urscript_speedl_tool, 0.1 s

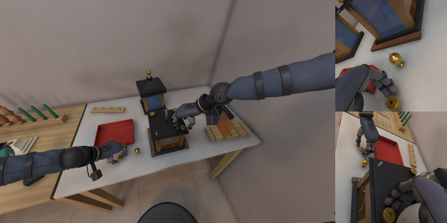R 68 408 313, 0 100 0, -95 0 31, 31, tips 15 24 125, 24 70 125, 6 70 125, -10 40 66, -22 39 60. L -242 574 245, 2 100 5, -63 5 -78, 33, tips 15 -23 124, 24 -71 125, 6 -71 125, -10 -40 66, -21 -39 59. Base. Head 0 45. Camera 590, 0 70 71, 100 0 0

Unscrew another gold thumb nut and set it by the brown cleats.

speedl(in_tool([-0.004, -0.002, 0.006, 0.00, 0.01, 0.50]), a=5) # right
rq_move(173) # right
set_thumb([0.000, 0.000, 0.000]) # right
set_index([0.000, 0.000, 0.000]) # right
set_middle([0.000, 0.000, 0.000]) # right
set_ring([0.000, 0.000, 0.000]) # right
set_little([0.000, 0.000, 0.000]) # right
speedl(in_tool([0.000, 0.000, 0.000, 0.00, 0.00, 0.00]), a=5) # left
rq_move(164) # left
set_thumb([0.000, 0.000, 0.000]) # left
set_index([0.000, 0.000, 0.000]) # left
set_middle([0.000, 0.000, 0.000]) # left
set_ring([0.000, 0.000, 0.000]) # left
set_little([0.000, 0.000, 0.000]) # left
set_base([0.000, 0.000, 0.00])
set_head([0.00, 0.00])
